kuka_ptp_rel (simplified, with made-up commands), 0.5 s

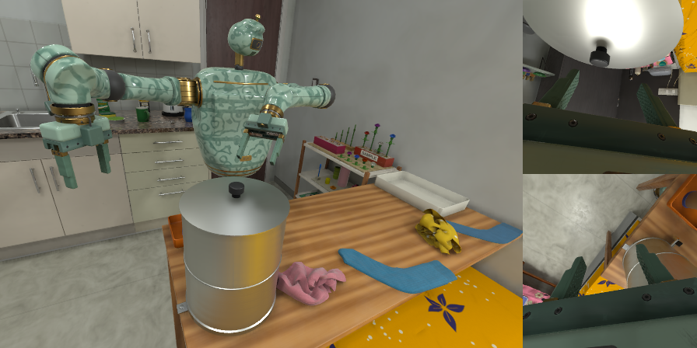R joints 103 59 -92 55 -134 125 86, 490 -544 1298, 0 0 -100, -72 70 0, 73. L joints 98 2 -91 76 85 -57 52, 549 -163 1324, 51 -55 -66, 74 67 2, 84. Torso joints 536. Base. Camera 1084 -448 1554, -79 45 -42, 46 88 8

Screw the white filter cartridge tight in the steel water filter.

R: PTP_REL {A1 -0.13, A2 -0.08, A3 0.05, A4 -0.26, A5 0.04, A6 -0.10, A7 -0.11}
L: PTP_REL {A1 2.03, A2 13.08, A3 0.67, A4 16.52, A5 0.24, A6 -2.70, A7 4.46}
